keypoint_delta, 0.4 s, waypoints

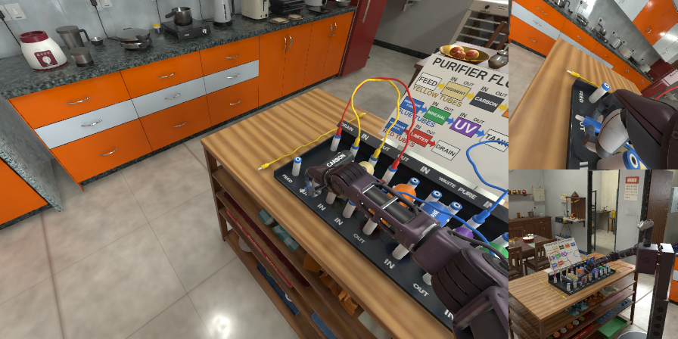R 166 553 454, -9 99 8, -17 -9 98, 3, tips 15 28 91, 16 50 92, 5 38 53, -8 35 48, -18 33 44. Base. Head 22 46. Camera 615, 0 72 70, 100 0 0

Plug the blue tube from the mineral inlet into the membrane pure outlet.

R512446468544497530543495521t502519488i504481486m500500500r500500500l500501499 B500500500
